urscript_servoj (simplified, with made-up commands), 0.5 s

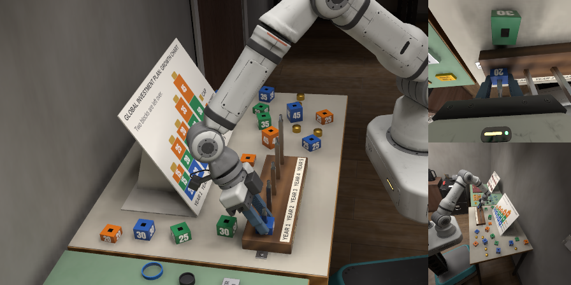R joints -20 41 97 20 67 27, 485 232 53, -47 15 -87, -31 -95 0, 35. Torso joints 454. Base. Camera 594 1162 861, -2 -84 -54, -99 8 -8
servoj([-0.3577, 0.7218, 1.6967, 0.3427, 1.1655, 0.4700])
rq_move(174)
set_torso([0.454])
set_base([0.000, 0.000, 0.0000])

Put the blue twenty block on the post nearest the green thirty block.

servoj([-0.3577, 0.7231, 1.6960, 0.3429, 1.1650, 0.4698])
rq_move(149)
